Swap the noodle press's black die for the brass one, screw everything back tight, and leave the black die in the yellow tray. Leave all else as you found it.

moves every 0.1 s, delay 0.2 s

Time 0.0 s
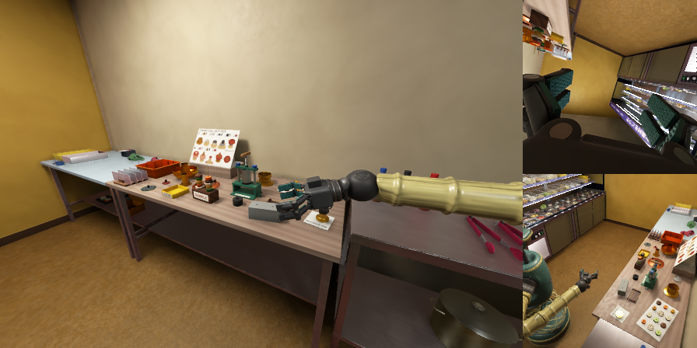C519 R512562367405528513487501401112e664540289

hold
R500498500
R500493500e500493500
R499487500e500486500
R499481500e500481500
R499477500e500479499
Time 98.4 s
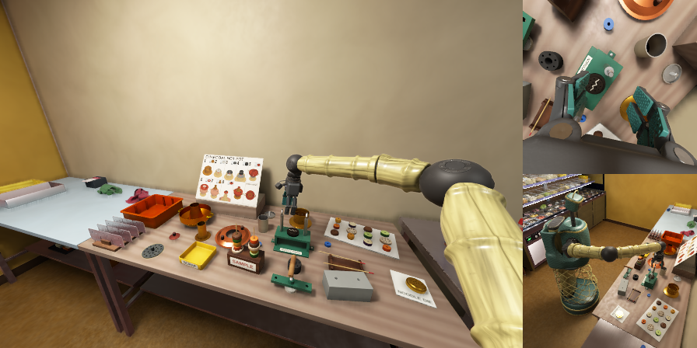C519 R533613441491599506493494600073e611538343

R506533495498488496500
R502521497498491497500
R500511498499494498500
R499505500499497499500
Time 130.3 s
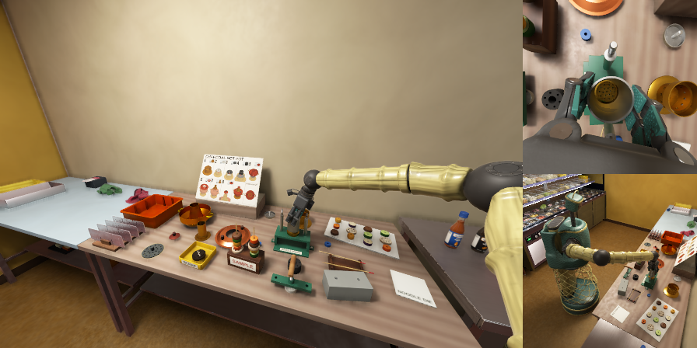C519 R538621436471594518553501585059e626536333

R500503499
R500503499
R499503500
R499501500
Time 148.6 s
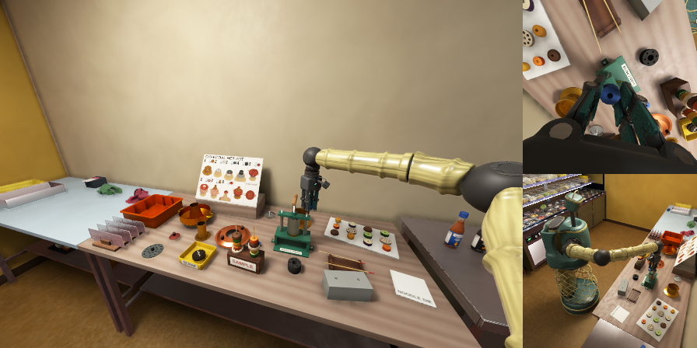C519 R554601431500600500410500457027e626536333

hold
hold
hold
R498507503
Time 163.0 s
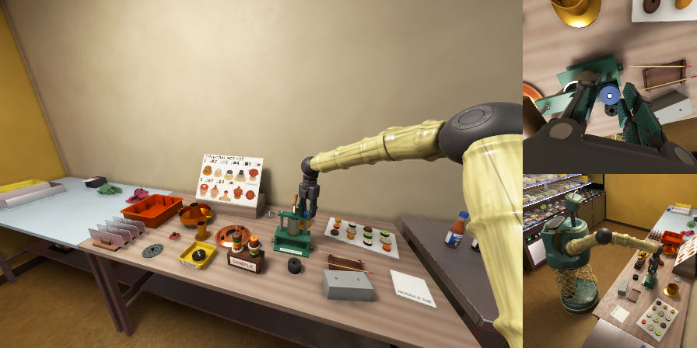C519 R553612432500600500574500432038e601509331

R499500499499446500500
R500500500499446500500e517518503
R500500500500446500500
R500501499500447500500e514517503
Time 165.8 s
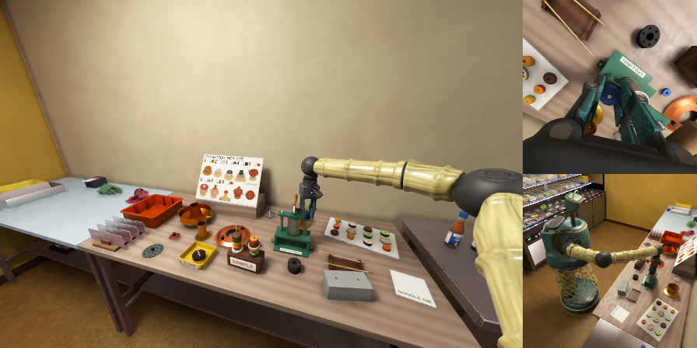C519 R553612432500600500400500505027e625541336

R500499500501552500500
R500499499501552499500e495488498
R500499499501552499500
R500499499501552500500e494488498
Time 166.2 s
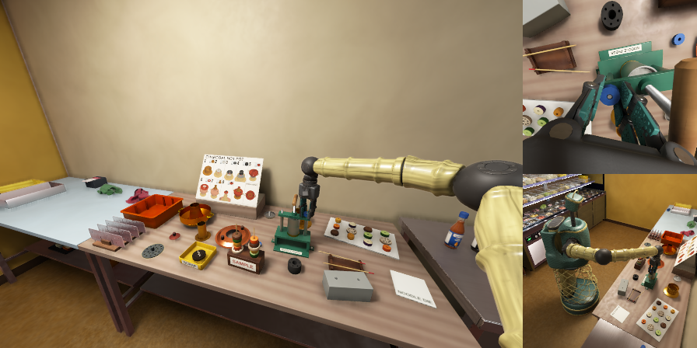C519 R553612432500600499434500575027e623536336

R500499499501552500500
R500499499501551499500e493487497
R499499499501552499500
R499499499501552499500
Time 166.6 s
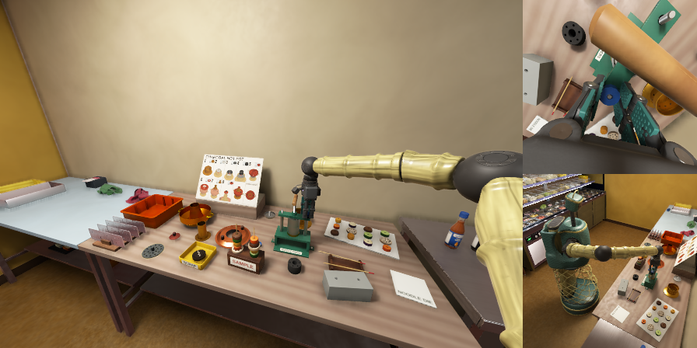C519 R553612432499600499508501600026e620531335

R500499499501552499500e491485497
R500499499501552499500
R500499498501553499500e488483496
R499499498501555499500
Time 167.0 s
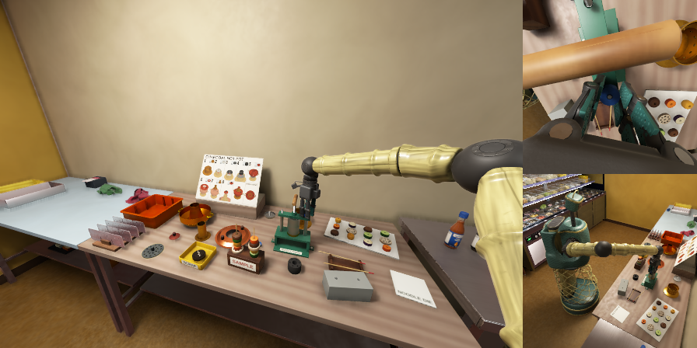C519 R553612432499600499577501564026e616525334

R499499498501555499500e484481497
R499499498500554499500
R499499498500554499500e481481497
R499499499500554499500
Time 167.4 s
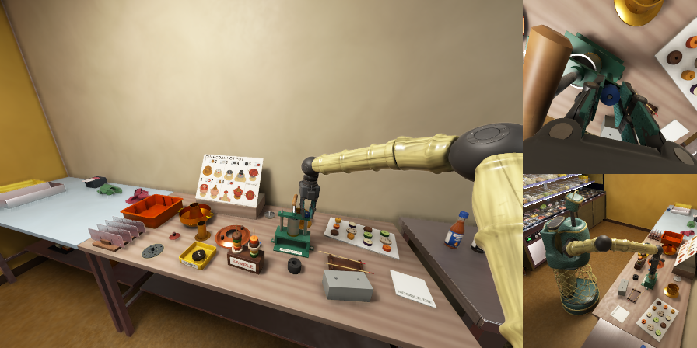C519 R553612432499600500599501486026e611518332

R499499499500556500504e477481497
R499499499500556500500
R499499499500557500500e473481497
R498499499500557500500
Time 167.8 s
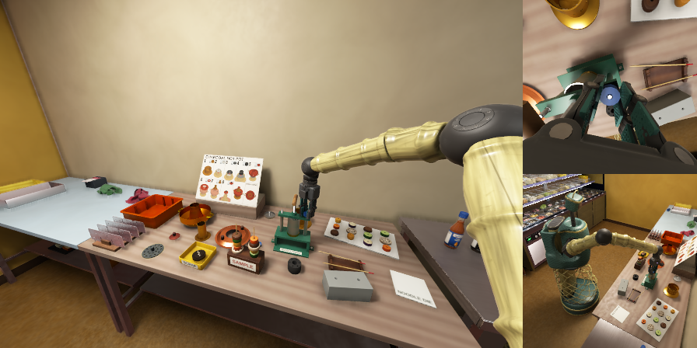C519 R553612432500600500555500416026e602510331

R498499499500557500500e470483497
R498499499500557499500
R498499499500557499500e465485497
R498498499501556500500
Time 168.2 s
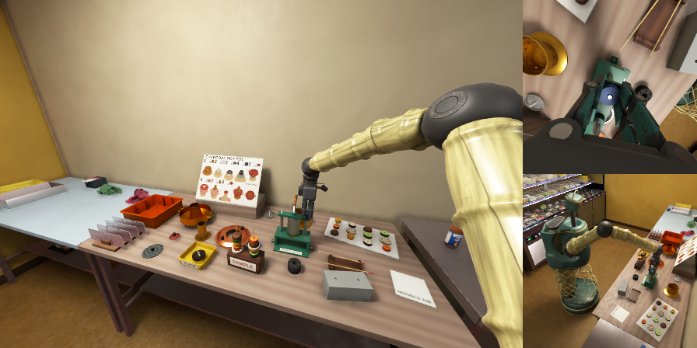C519 R553613432500600500461500408027e585500329

R499498499501539500500
R499498499500517499500
hold
hold
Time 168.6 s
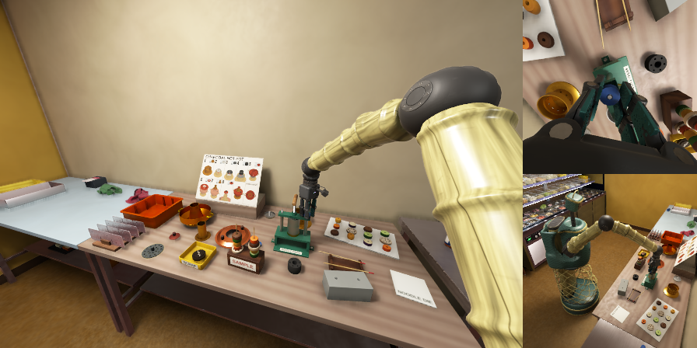C519 R553613432500600500417500445026e575496329

R498498499500499500512
hold
hold
R500500500500500499500
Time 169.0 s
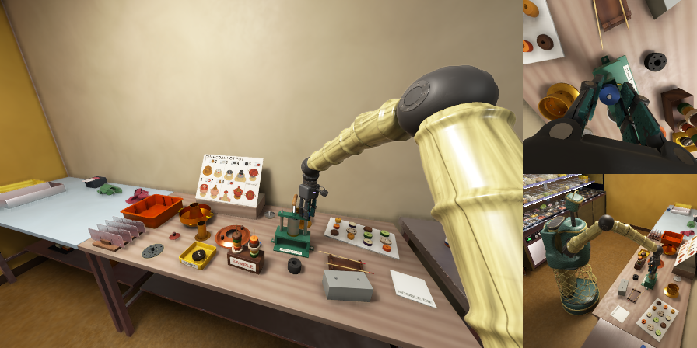C519 R553612432499600500417499445039e575496329

R501501500500493499500
R500501500500471500500e522507501
R500500499500451500500
R501500500500444500500e537515502
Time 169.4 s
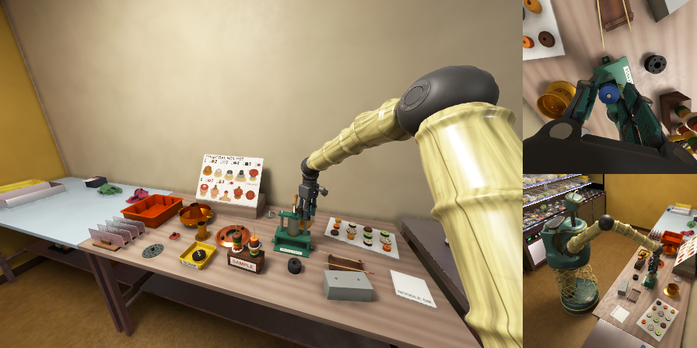C519 R553612432500600500429500429039e579497329

R500500500499443500500
R499500500499443500500e533518504
R499500500500443500500
R500500500500443500500e528518503
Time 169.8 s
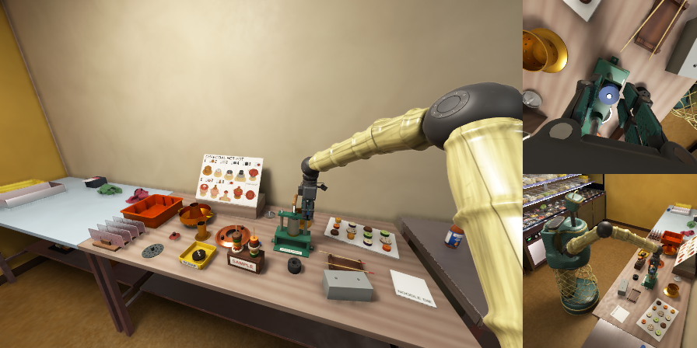C519 R553612432500600500509500400039e594504330

R500500500499443500500
R500500500499445500500e523520504
R499500500500446500500
R500500499500446500500e520519503
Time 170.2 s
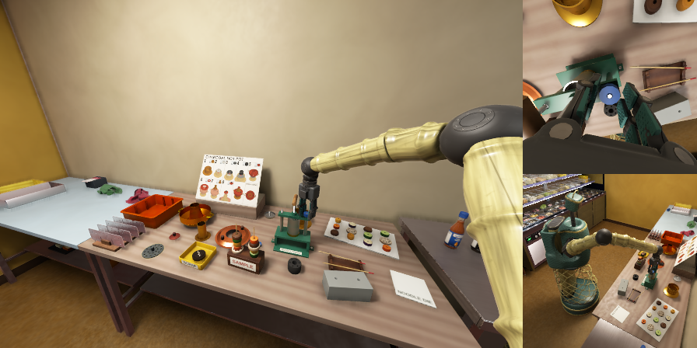C519 R553612432500600500575500434039e602510331

R499499499499445500500
R499500500499446500500e516519504
R499500500500446500500
R500501500500447500500e514517503
